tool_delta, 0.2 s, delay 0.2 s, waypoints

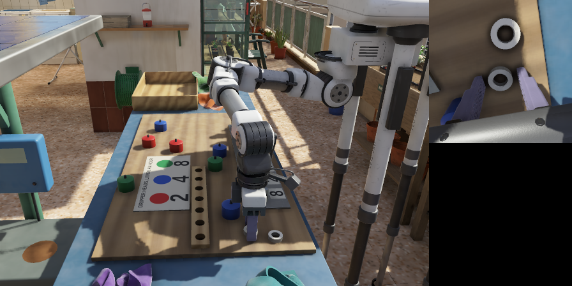R 82 521 663, 0 100 0, -1 0 -100, 46. Base. Camera 548, 0 42 91, 100 0 0

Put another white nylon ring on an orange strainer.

R500500500501499500481 B499500500
